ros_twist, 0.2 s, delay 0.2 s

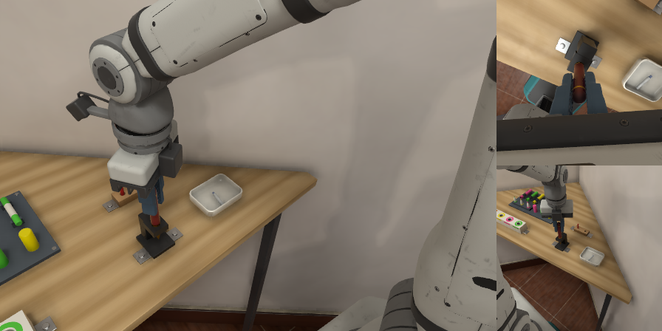R 421 178 116, 0 0 -100, 69 -72 0, 14. Camera 77 282 523, 57 -46 -68, -55 -83 10

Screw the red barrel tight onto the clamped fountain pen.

twist: {linear: {x: 0.000, y: 0.000, z: 0.000}, angular: {x: 0.00, y: 0.00, z: -2.24}}
gripper: {position: 0.007}
